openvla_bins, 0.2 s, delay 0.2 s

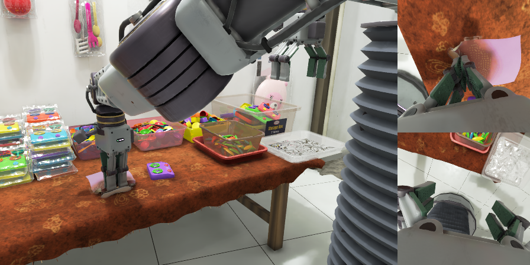R 243 -131 748, -1 96 30, 87 -14 48, 112. L -205 120 758, -1 96 29, -66 -23 72, 2. Camera 724, 1 -95 -30

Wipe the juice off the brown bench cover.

128 128 128 128 128 128 255 129 129 125 128 128 128 10
